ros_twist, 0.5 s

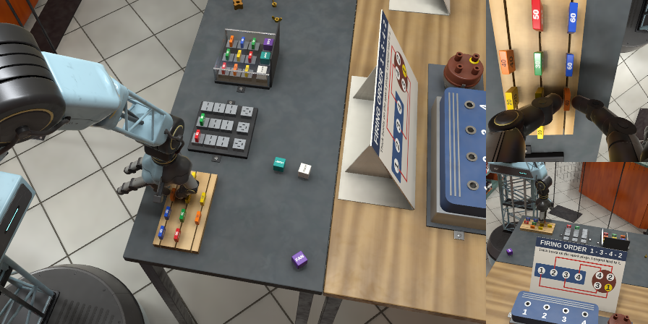R 419 374 49, -8 0 -100, -100 -5 8, 13, tips 0 -19 175, 30 124 157, 0 17 178, -30 124 157. Camera 795 -154 1177, -17 49 -85, 97 24 -5

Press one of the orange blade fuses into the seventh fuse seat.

twist: {linear: {x: 0.000, y: 0.000, z: 0.000}, angular: {x: 0.00, y: 0.00, z: 0.00}}
gripper: {position: 0.003}
thumb: {thumb_x: 0.000, thumb_y: 0.013, thumb_z: 0.000}
index: {index_x: 0.000, index_y: 0.000, index_z: 0.000}
middle: {middle_x: 0.000, middle_y: -0.007, middle_z: 0.000}
ring: {ring_x: 0.000, ring_y: 0.000, ring_z: 0.000}
